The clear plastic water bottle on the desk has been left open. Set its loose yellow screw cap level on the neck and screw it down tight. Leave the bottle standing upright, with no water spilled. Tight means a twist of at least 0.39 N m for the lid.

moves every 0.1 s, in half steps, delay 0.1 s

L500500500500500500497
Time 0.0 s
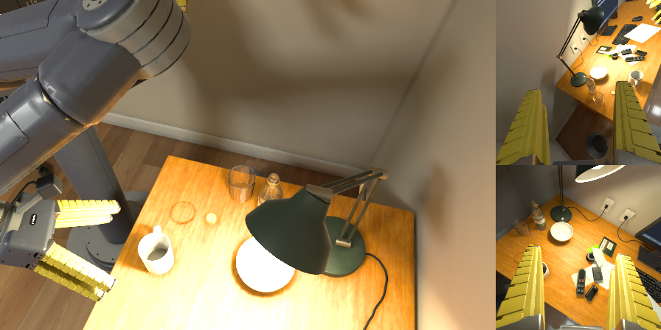C554 R450645311577563506518488402110e469567347 L485613441548548426412525459110e473616564

R504506499502498499500 L501510492500496507500
R514514499502494499500 L504526482499490518491
R524526502503490498500 L505550466497480532500
R530536510505486496500 L502570456495472544487
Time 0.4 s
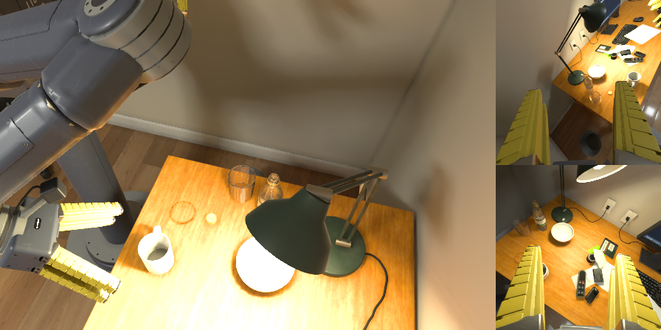C554 R453648311578562510521489403110e470569346 L486618438546553429413513453101e477617558

R531542514506484495500 L496582448497466550500
R532542519506482495500 L495586446498464551494
R531542524506482495500 L495586449497462550500
R529542526506484495500 L493586450499460548494
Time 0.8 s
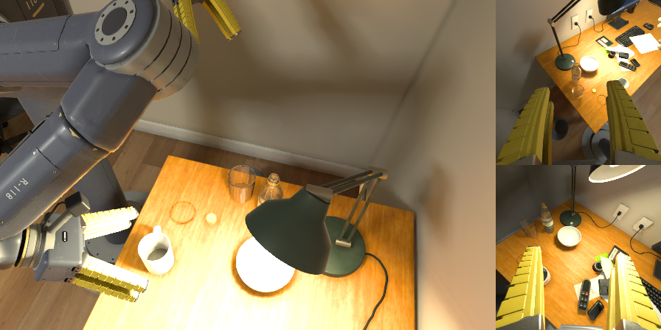C554 R459656314578559521532492406110e471573344 L486634428542566438426485435091e483623545

R528544527506484495500 L492584449499458546500
R529546526506482495500 L492586449501456544494
R531544524506482495500 L495586449502454543500e511542417
R532544523505482496500 L496584448504452542493e509518426
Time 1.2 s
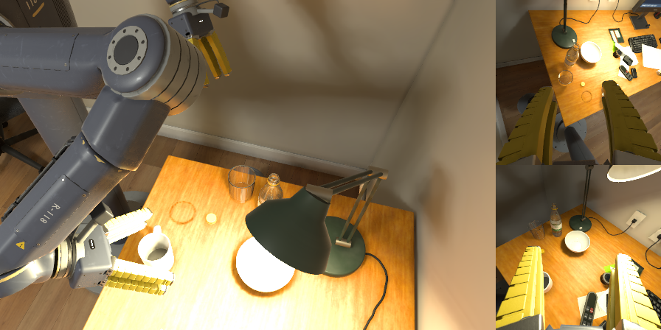C554 R466666321576554536545496411110e474581343 L484654416533581451464463414080e487636523

R534546522505482496500 L496584448504452539500e511496432
R533546520506482495500 L495582449505450536494e507496432
R533546520506482495500 L495582449506450535500e505500429
R533546520506482495500 L496582448507448532494e501506427
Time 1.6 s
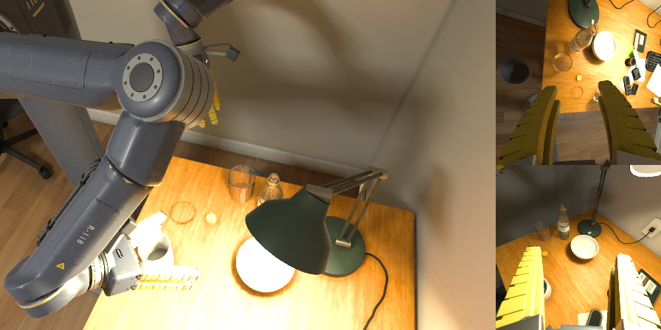C554 R473676325572550548556498417110e476590343 L483672405525590465508462408068e489636508

R534546522506482495500 L497582450508446531500e497514425
R533544520506482495500 L495582449510446530493e493518423
R532544519506482495500 L496584451510446527500e487530422
R534546519506482495500 L497584452510446523495e484530425
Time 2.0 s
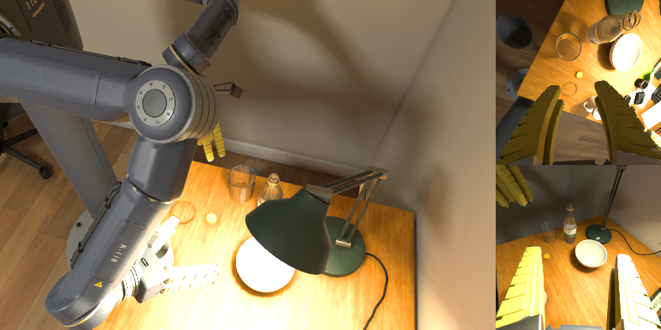C554 R479685329567545559566499425110e477596343 L482688395516596478545473415057e488638495

R534546519506482495500 L497586455510448520500e479532428
R533546520506482495500 L496586458510452517500
R529540518504486495500 L497588462511456514500e473542438
R524532515502488496500 L498590467508458511500e473538443
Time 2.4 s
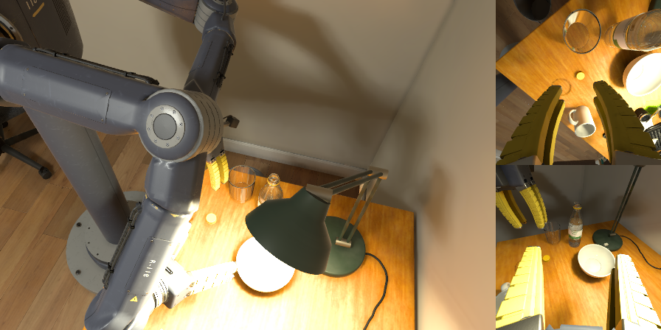C554 R487695334560539570576500435110e479608343 L482709385506600492579490440053e482648476

R514520509502492499500 L499592468507460510500
R506510505502496499500 L497594472508462507500
L496584478506468505500
R500502500 L498566484504476502500e476526468
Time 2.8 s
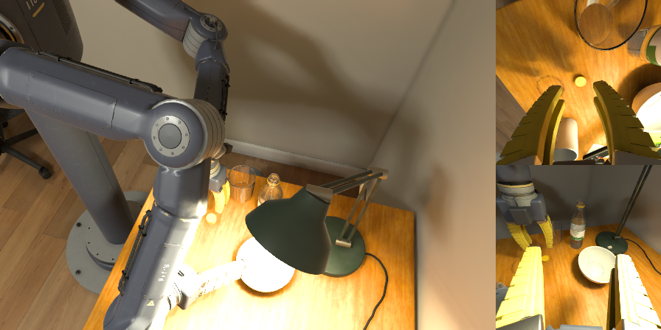C554 R489698335557537573579500439110e479611343 L481728379501600499593499463053e475658465

L500544490501484502500e487508480
L501522494500492500500
L502508499
hold
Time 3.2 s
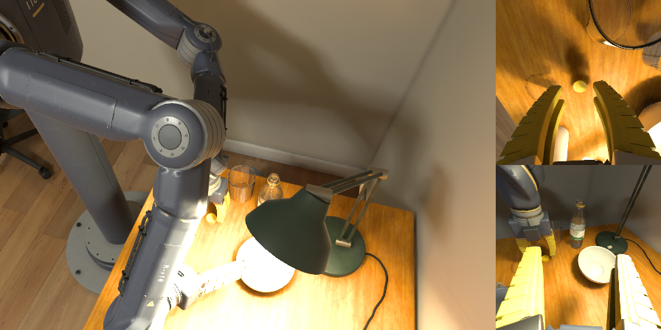C554 R489698335557537573579500438110e479611343 L481734378500600500596500471053e473659462

L500500500500500500500
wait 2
L499502498
L500506500
L500514500
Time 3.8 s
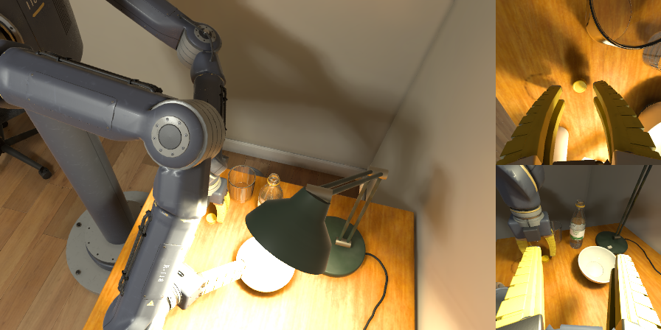C554 R489698335557537573579500438110e479611343 L481734378500600500596500471053e473659462

L502520499
L502524499
L502524499
L502524499
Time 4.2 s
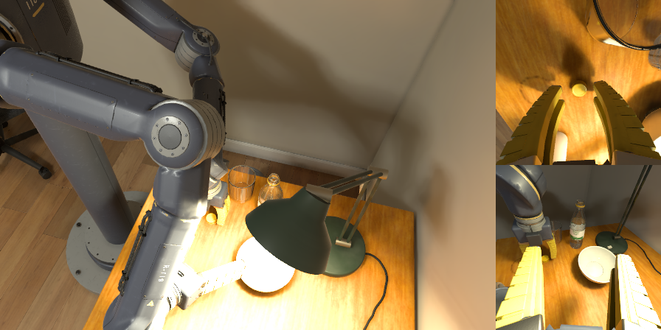C554 R489698335557537573579500438110e479611343 L482739378500600500596500471053e471662461

L502522499
L502518499
hold
L500506500
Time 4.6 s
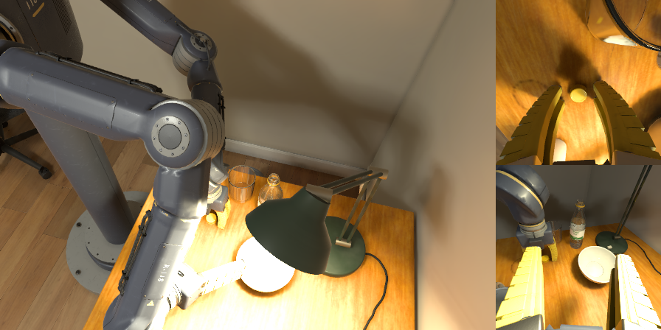C554 R489698335557537573579500438110e479611343 L482743377500600500596500471053e470664460

hold
L500502500500500500460
L500500500500500500460
L500500500500500500460
hold
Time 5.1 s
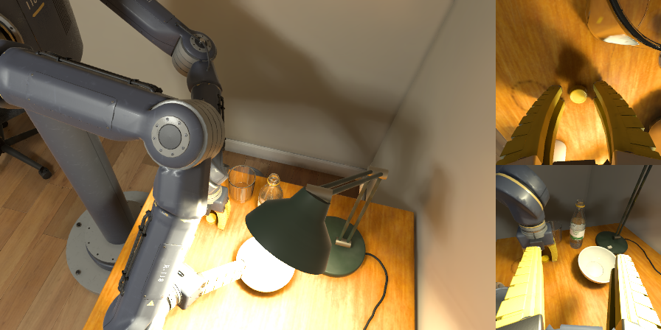C554 R489698335557537573579500438110e479611343 L482743377500600500596500471052e469664460

hold
L500500500500500500460
L500500500500500500468
hold
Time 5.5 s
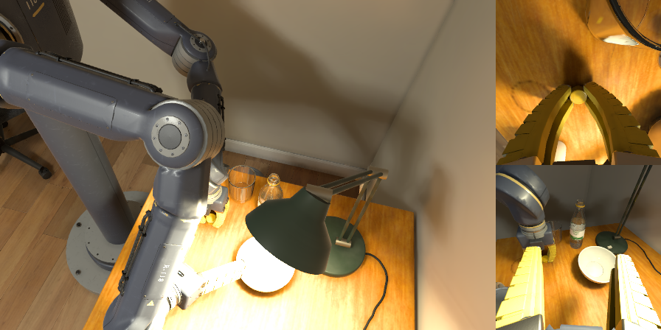C554 R489698335557537573579500438110e479611343 L482743377500600500596500471020e469664460

L500500500
hold
hold
hold
